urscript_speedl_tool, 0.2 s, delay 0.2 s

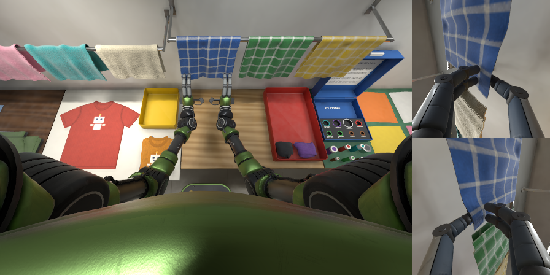R 99 633 563, 1 -71 71, 0 -71 -71, 10, tips 0 -13 145, 12 14 146, -12 14 146. L -94 636 565, 1 -70 71, 0 71 70, 5, tips 0 10 145, 12 -11 146, -12 -12 146. Base. Head 0 69. Camera 1015, 0 93 36, 100 0 0

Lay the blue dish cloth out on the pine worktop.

speedl(in_tool([-0.004, 0.000, 0.002, 0.00, 0.00, 0.00]), a=5) # right
rq_move(255) # right
set_thumb([0.000, 0.012, 0.000]) # right
set_index([0.000, -0.011, 0.000]) # right
set_middle([0.000, -0.011, 0.000]) # right
speedl(in_tool([0.000, 0.000, 0.000, 0.00, 0.00, 0.00]), a=5) # left
rq_move(255) # left
set_thumb([0.000, 0.000, 0.000]) # left
set_index([0.000, 0.000, 0.000]) # left
set_middle([0.000, 0.000, 0.000]) # left
set_base([0.000, 0.000, 0.00])
set_head([0.00, 0.00])
